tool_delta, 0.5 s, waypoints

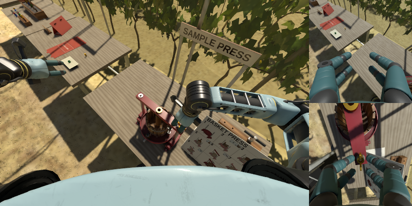R 125 493 189, 0 100 0, 77 0 63, 24, tips 19 -20 131, 19 20 131, -19 20 131, -19 -20 131. L -420 345 382, -4 64 76, 100 0 5, 40, tips 19 28 131, 19 -28 131, -19 -28 131, -19 28 131. Base. Camera 825, 0 86 52, 100 0 0

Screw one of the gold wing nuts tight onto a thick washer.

R500501519500500510482t500510500i500491500m500490500r500510500 L500500500500500500499t500499500i500501500m500500500r500500500
